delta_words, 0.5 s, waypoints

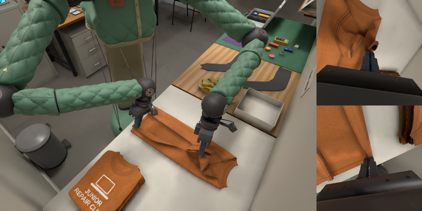R -103 735 490, -24 92 -31, -56 -39 -73, 5. L 175 673 324, -10 92 -38, -40 -39 -83, 2. Base. Camera 1586, 0 77 64, 100 0 0

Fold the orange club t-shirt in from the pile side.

R right 10 down 11 away 13 tipnear 4 tipleft 3 open 2 L right 28 down 35 away 36 tipnear 5 ccw 11 tipleft 4 close 2 B500500500
